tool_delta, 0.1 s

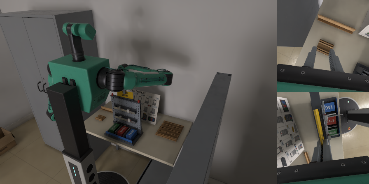R -143 739 1368, -1 99 -12, -49 -11 -87, 3. L -444 919 1549, 0 89 45, 96 13 -25, 32. Base. Camera 1149, -2 48 88, 100 4 0

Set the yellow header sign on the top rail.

R499504501507499500497 L500500500500500500500 B500500500
